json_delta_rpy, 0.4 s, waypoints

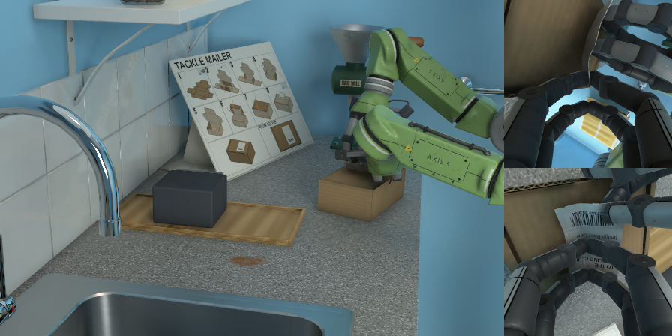R 475 -106 85, 11 39 -91, 25 88 40, 0, tips 19 -6 146, 18 4 146, -18 5 146, -18 -5 146. L 409 -74 100, 14 -87 -48, 26 -43 86, 0, tips 19 6 145, 18 -5 145, -18 -4 145, -18 6 145. Base. Camera 103 1332 532, 38 -88 -30, -92 -40 1

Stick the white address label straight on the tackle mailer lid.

{"right": {"position": {"x": -0.8, "y": 1.8, "z": 0.0}, "rotation": {"roll": -0.1, "pitch": -0.3, "yaw": 6.2}, "thumb": {"thumb_x": 0.0, "thumb_y": 10.8, "thumb_z": -4.6}, "index": {"index_x": 0.0, "index_y": -16.2, "index_z": -7.6}, "middle": {"middle_x": 0.0, "middle_y": -17.1, "middle_z": -7.7}, "ring": {"ring_x": 0.0, "ring_y": 17.9, "ring_z": -7.9}}, "left": {"position": {"x": -5.7, "y": -6.9, "z": 0.0}, "rotation": {"roll": -0.5, "pitch": -0.1, "yaw": 6.2}, "thumb": {"thumb_x": -0.2, "thumb_y": -14.5, "thumb_z": -7.9}, "index": {"index_x": 0.0, "index_y": 17.4, "index_z": -9.1}, "middle": {"middle_x": 0.0, "middle_y": 20.5, "middle_z": -11.7}, "ring": {"ring_x": 0.0, "ring_y": -19.7, "ring_z": -10.8}}, "base": {"forward": -0.1, "left": 0.0, "turn_left": 0.0}}
